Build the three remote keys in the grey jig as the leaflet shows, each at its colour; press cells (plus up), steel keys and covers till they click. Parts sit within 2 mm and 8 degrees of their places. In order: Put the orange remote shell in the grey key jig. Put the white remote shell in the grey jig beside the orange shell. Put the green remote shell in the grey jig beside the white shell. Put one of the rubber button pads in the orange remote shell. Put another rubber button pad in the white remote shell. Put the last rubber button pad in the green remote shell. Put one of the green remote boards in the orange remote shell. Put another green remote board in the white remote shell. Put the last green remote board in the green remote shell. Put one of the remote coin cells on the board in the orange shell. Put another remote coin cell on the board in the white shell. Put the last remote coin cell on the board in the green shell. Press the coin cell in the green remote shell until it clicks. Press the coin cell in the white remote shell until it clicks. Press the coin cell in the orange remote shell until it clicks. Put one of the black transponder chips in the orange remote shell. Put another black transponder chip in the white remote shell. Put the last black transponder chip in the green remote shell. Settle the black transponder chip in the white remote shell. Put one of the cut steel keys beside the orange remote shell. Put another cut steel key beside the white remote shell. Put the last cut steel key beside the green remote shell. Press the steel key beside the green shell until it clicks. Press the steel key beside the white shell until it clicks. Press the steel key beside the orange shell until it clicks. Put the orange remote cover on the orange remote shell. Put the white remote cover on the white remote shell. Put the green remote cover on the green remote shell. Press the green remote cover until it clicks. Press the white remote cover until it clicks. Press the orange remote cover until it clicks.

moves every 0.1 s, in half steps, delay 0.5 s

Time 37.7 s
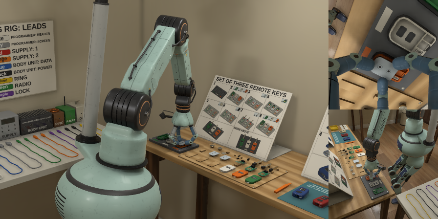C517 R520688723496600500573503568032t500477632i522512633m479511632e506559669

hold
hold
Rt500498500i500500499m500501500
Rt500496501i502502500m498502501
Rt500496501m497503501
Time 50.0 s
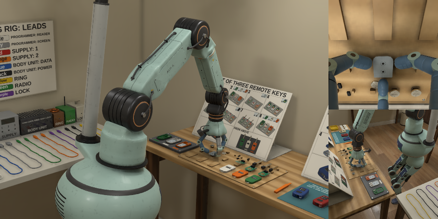C517 R553690703500600500478500597040t500472632i524514633m476514632e523559658

R500496500i498499499
R500488500
R489478509
R469470526
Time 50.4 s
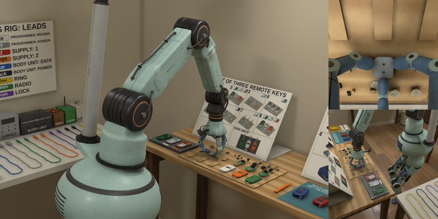C517 R553690703500600500478500597034t500475633i522513633m478512633e523559658

R443472544
R420476564
R408486574
R405492576
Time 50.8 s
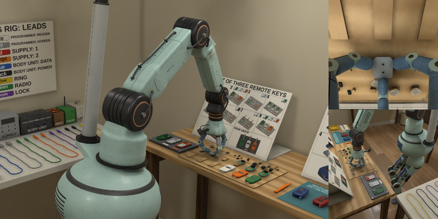C517 R553689703500600500478500597034t500475632i521512633m478512633e523558658

R405496574
R405500576
R406506575
R406508575
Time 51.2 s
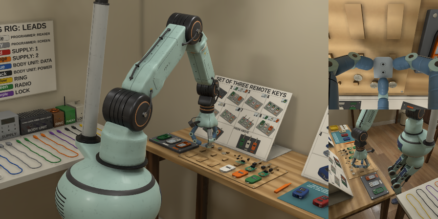C517 R545684710500600500478500597034t500475632i521512633m478512633e516555661

R411512568
R425516557
R449518539
R475518520
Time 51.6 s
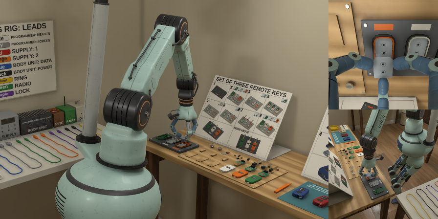C517 R524682726501600499478501597034t500475632i521512633m478512633e504558669

R492514506
hold
hold
hold
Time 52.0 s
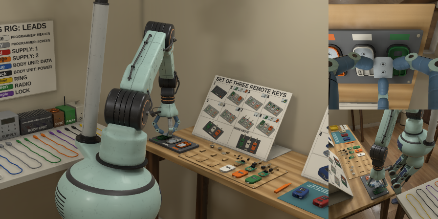C517 R503685743501600499478501597034t500475632i521512633m478512633e494566678

R500502500
R499506498501498502500
R499506498
R500504500500500500500
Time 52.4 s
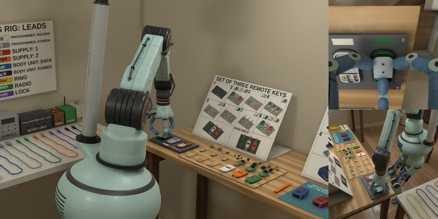C517 R500688746500600500478500597034t500475632i521512633m478512633e492569680

R500504500
R500502500
hold
hold
Ri499499500
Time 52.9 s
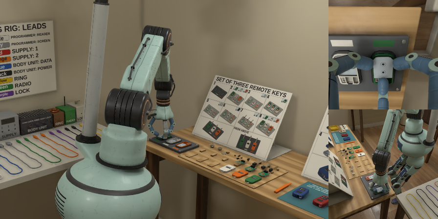C517 R500689746500600500477500597034t500475632i521512633m478512633e493569680

Rt500501500i499500500m501500500
Rt500498500i502501500m498501500
Rt500497500m497501500
Ri503502500
Rt500499500m498501500
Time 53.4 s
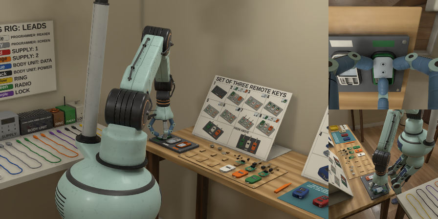C517 R500689746500600500477500597034t500475632i521512633m478512633e493570680

hold
hold
R500496500i500500499
R500488500
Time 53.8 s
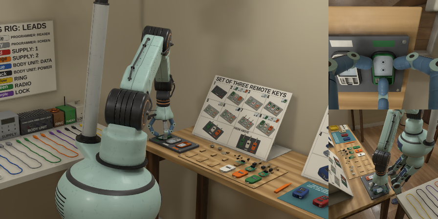C517 R500689746500600500477500597036t500473632i522513633m477513633e493570680

R507476496
R524464491
R540462485
R550470479
R556480477
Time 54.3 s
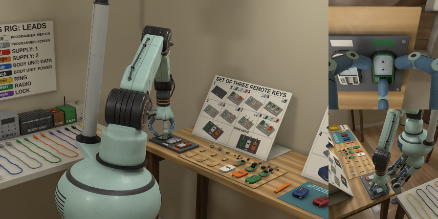C517 R500688746500600500477500597040t500472632i524514633m475514633e493570680

R557486478
R550494482
R535502486499502498500
R519506492
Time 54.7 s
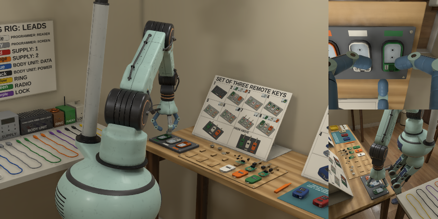C517 R506681743500600500477500597040t500472632i524514632m475514633e495565677

R507504496
R503502500500500500500
hold
R500500500
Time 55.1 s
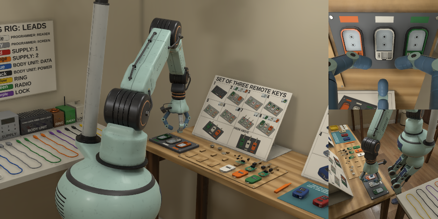C517 R517679739500600500477500597040t500472632i524514632m475514633e501562673

R508500494t500511500i490494500m510494500
R522500482t500501500i499499500m502499499
R543500464t500503500i497498500m504498500
R565500446498500501500t500502500i496497500m505498500
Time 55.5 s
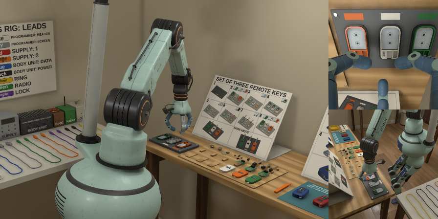C517 R519680738500600500478500597040t500472632i524514632m475514633e502562673

R582500432t500503500i496498500m504498500
R592500423498502501500t500503500i496498500m505497500
R597500419497502503500t500504500i497498500
R600502417
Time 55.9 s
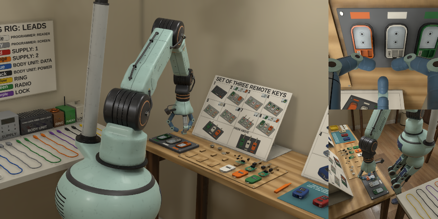C517 R521680737500600500478500598029t500478633i519511633m480511633e503562672

R598504418t500500499i499499499m502499499
R600504417497500500500t500500499i498499499m502499499
R598506418t500501499
R598510418498500501500
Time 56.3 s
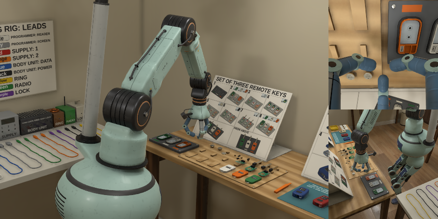C517 R540680720499600499479501598023t500479633i516510633m484509633e512558665

R589514426498502501500t500501500
R572518440497502500500t500501501i501501501m499501501
R551520458497500500500
R525520480
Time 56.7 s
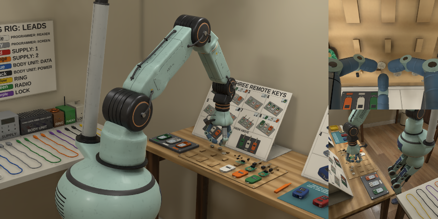C517 R561681702497600498479501598018t500481632i514508632m486508632e524557656

R508514494
hold
hold
hold
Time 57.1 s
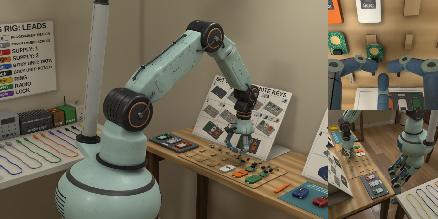C517 R577683688496600497479502598016t500483632i514508632m487508632e534560648

R500510503
R500518503
R498520501
R497516500
R499512498
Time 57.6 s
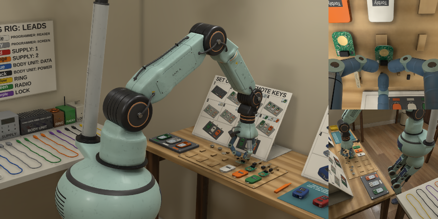C517 R581686685496600497479502598017t500483633i514508633m486508633e536562647

R500506500
R500502500
R500502500
Rm499500500
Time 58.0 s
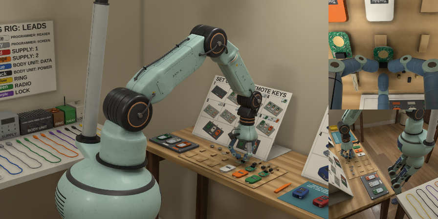C517 R581689686496600497479503598017t500483633i514509633m486508633e537564648

hold
hold
Rt500505500i496497500m503497500
hold
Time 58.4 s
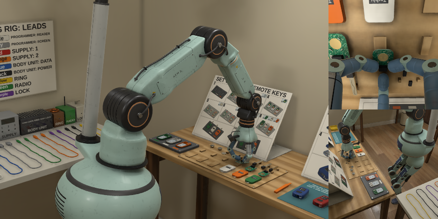C517 R581691686496600497479503598017t500483633i514509633m486508633e537565649

Rt500505500i496497500m504497501
Rt500505500i495498500m504498501
Rt500500499i499500500m501500500
Rt500502498i496498497m503498497
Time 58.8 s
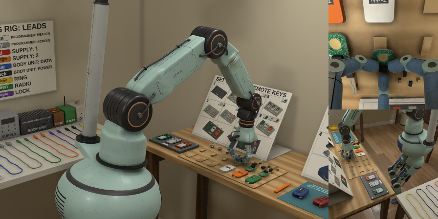C517 R581691686496600497479502598017t500483633i514509633m486508632e537565649

R500500500t500502497i496497496m504498496
R500492500
R495484504
R474474516502500499500t500502499
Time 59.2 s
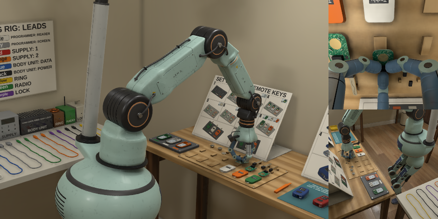C517 R581691686496600497479502598009t500488633i511506633m489506633e537565649

R450468531505500496500t500501499i497498498m503498497
R424470550505500493500
R405476564506500492500
R396484568508500494500
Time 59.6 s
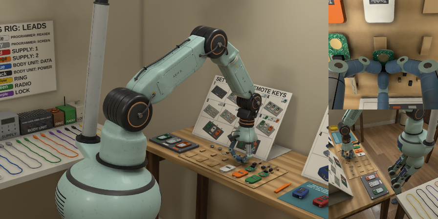C517 R581690686496600497479503598008t500488632i511506633m489506633e537565648

R397490567508500494500
R396496568509500492500
R396500568509500492500
R396502568509498492500
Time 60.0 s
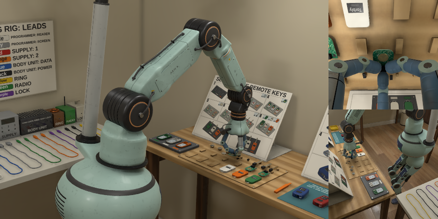C517 R571684692499600499479501598009t500488632i511506633m489506633e530558650

R399506566508498494500
R415510555509500495500
R435514544507500496500
R461518525505500496500
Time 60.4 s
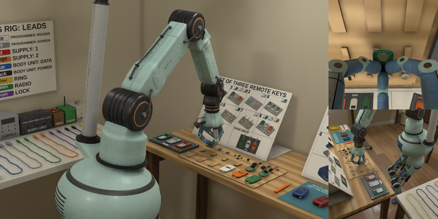C517 R549682708506600505479496598009t500488632i511506633m489506632e517552656

R483516511503500497500
R496510501
hold
hold
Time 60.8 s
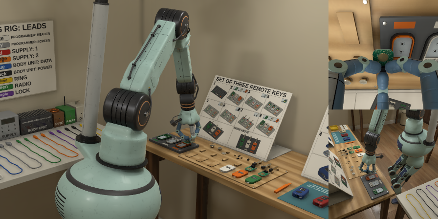C517 R530682720511599510478493597009t500488632i511506633m489506632e505552664

hold
R503506500495498504500
R503512503492498506500
R503514503495500507500
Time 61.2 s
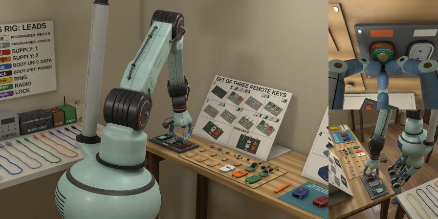C517 R522686725514598513478490597009t500488632i511506633m489506632e502554667

R500510500
R499506498
hold
Rt500502500i497498498m504498498
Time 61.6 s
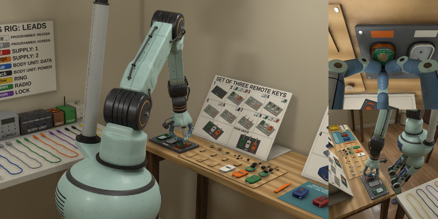C517 R523686725512599512477491597009t500488632i511506633m489506632e503555667

hold
hold
R499504498500498500500i497497498
R497504497
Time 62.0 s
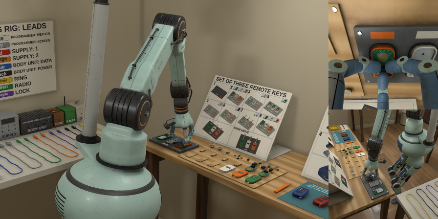C517 R523688725510599510478492597009t500488632i511506632m489506632e504557668

hold
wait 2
R500506500
hold
hold
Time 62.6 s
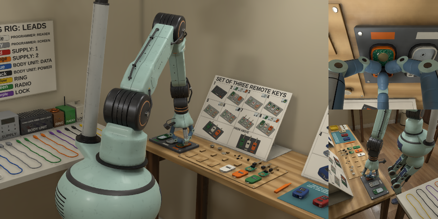C517 R523688725510599510477492597009t500488632i511506632m489506632e504556668

R499504498
R497504497
hold
R499504498497498500500
R500502500m505497496
R500502500500500500500i498499499m504498497
hold
Ri498498498
Ri497498498m505497496
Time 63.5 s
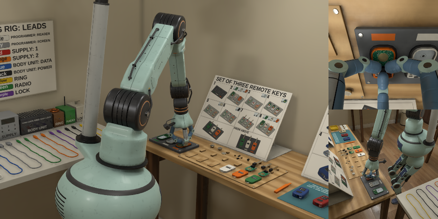C517 R522689725509599510477492597008t500488633i511505632m489506633e504557668

hold
Ri498499498m504498497
Rt500501500i499500500m501499499
Rt500499500i501501500m499501500
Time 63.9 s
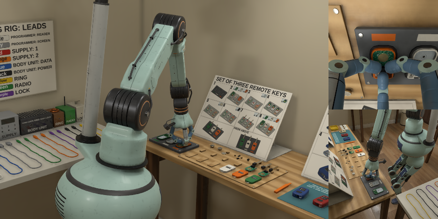C517 R522689725509599509476493597008t500488633i511506632m489506633e504557668

Rt500496500i503502500m497502500
Ri504502500m497502500
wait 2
Rt500498501
R500498500t500498501
R500492500t500498501
R503484497
R520476483
R544470466498500501500
